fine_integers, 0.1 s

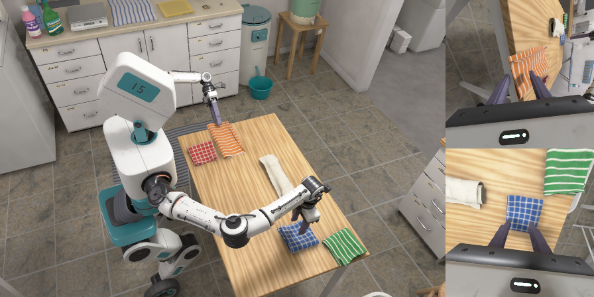R 498 -484 886, -1 0 -100, -12 -99 0, 51. L 501 237 807, -10 -81 -58, -7 -57 82, 54. Base. Camera -67 -938 2077, 30 59 -75, 89 -45 1
49762,-48422,88640,-31339,1915,87,5086,50117,23742,80749,21810,-1316,-660,5407,0,0,0

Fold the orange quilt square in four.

49769,-48414,88645,-31339,1910,86,5086,50111,23744,80793,21812,-1322,-660,1407,-12,4,0
